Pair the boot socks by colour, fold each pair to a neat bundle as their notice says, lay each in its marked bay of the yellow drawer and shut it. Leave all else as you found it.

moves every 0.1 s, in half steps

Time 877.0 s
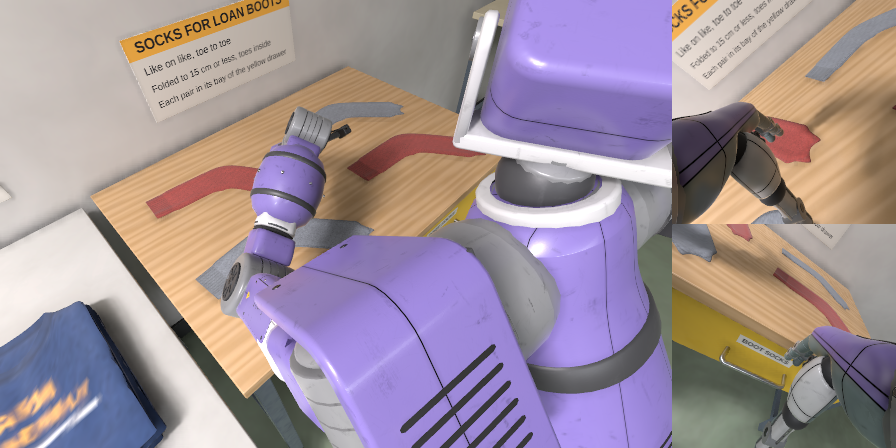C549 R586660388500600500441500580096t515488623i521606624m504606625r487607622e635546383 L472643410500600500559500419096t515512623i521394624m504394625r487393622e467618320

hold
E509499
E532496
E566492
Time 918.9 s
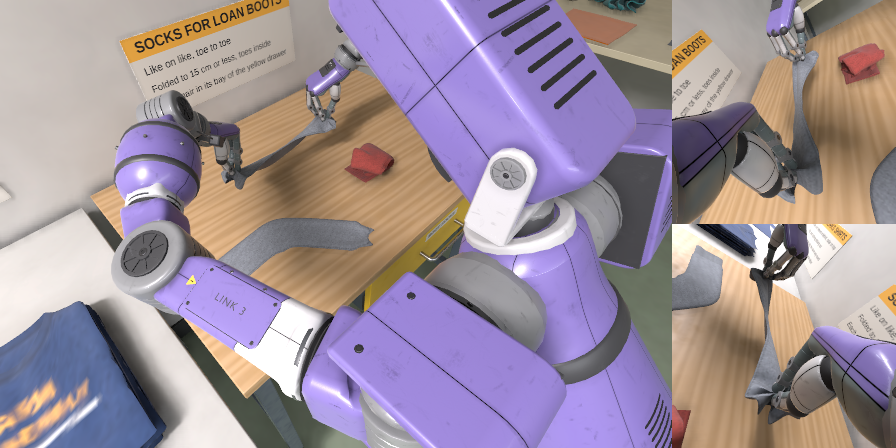C549 R487631456493599509405496470000t514535625i521548625m505548625r487547621e565604416 L439630407501600503470503405000t515467624i522454624m505454625r487453622e445592313

hold
hold
hold
hold
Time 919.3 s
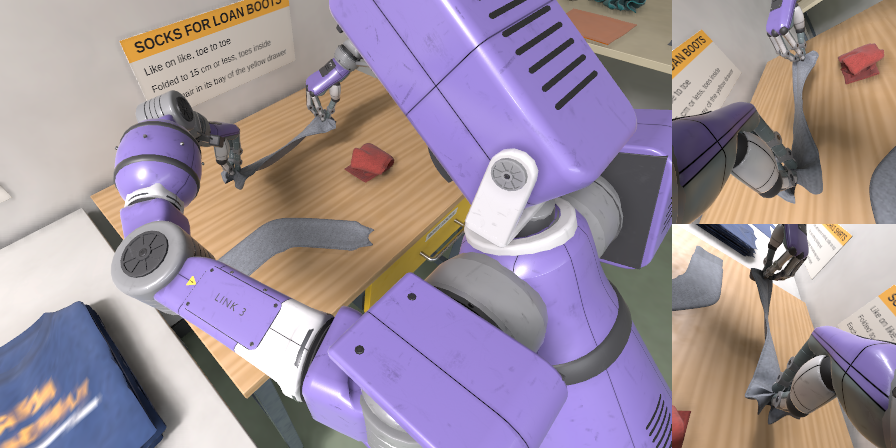C549 R487631456493599509405496470000t514535625i521548625m505548625r487547621e565604415 L439630407501600503470503405000t515467624i522454624m505454625r487453622e445592312

hold
hold
R503504459497508500500 L494504475500508500500
R508506416496518499500 L487506449500518500500
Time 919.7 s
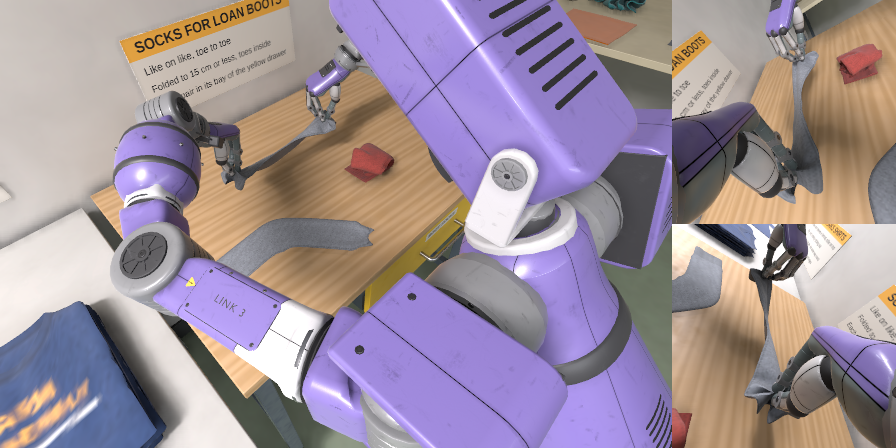C549 R487631453494599508404496472000t514535625i521548625m505548625r487547621e567606415 L439631405501600503468503405000t515467624i522454624m505454625r487453622e445593311

R510508394496522499500 L483508437500522500500
R510508391494522500500 L483508434500522500500
R510510394492520500500 L483510437500520500500
R508510395492520500500 L484510438499520499500
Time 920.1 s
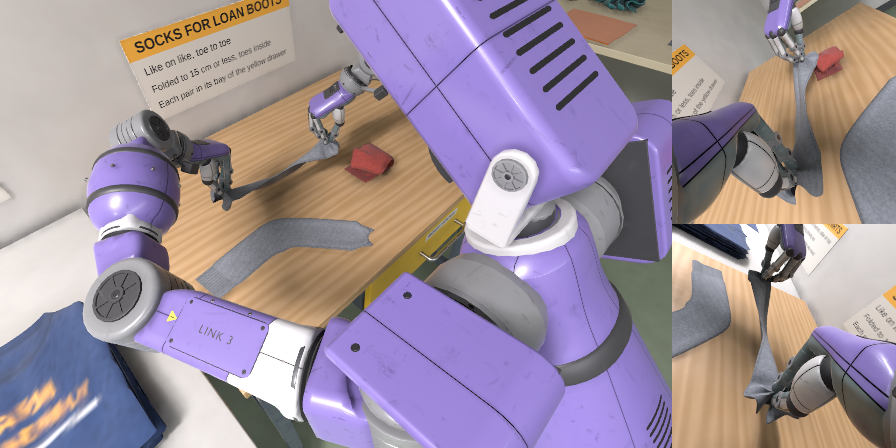C549 R490632431495600506401496488000t514535625i521548625m505548625r487547621e580615414 L435632392501600504454504411000t515467624i522454624m505454625r487453622e440596300

R508508395493520499500 L484510438499522499500
R510510394493522499500 L483510437499522499500
R511514398493522499500 L484514438500522500500e488500461
R510520408494520500500 L488520442500520500500e490504461
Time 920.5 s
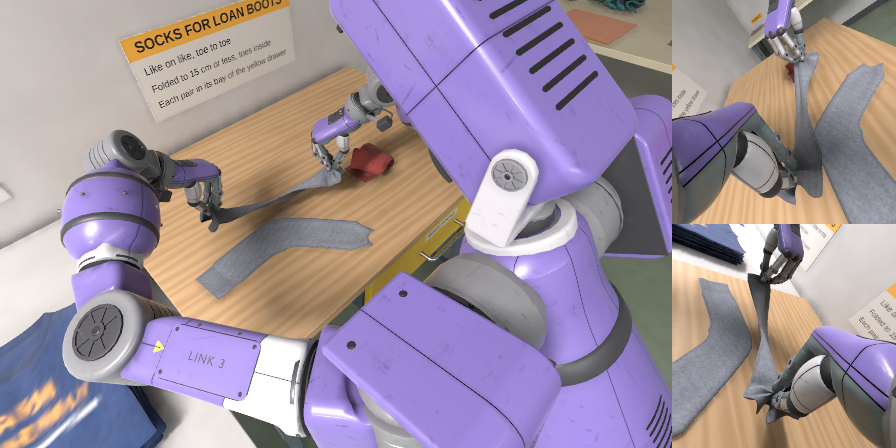C549 R492635409496600503400496504000t514535625i521548625m505548625r487547621e585620412 L432635379502600503440504420000t516467624i522454624m505454625r487453622e438597291

R510534416496514499500 L493534446499516499500
R511548428496508499500 L499548449499510499500
R514558442497504500500 L506558453
R516564449 L513562454
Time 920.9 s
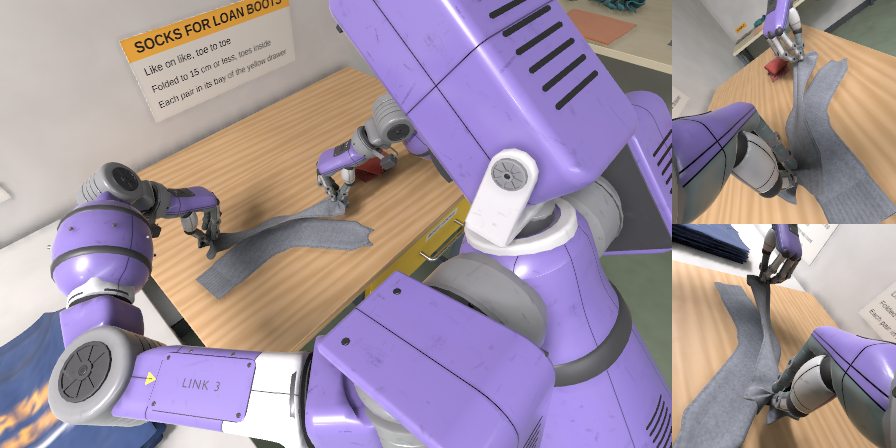C549 R495644393496600500401496511000t514535625i521548625m505548625r487547621e587627408 L432644368502600503434503425000t516467624i522454624m505454625r487453622e437602282

R516558457 L514558459
R514552461 L513552460
R512546467 L512546467
R511540474m500497499r500501500 L508538474
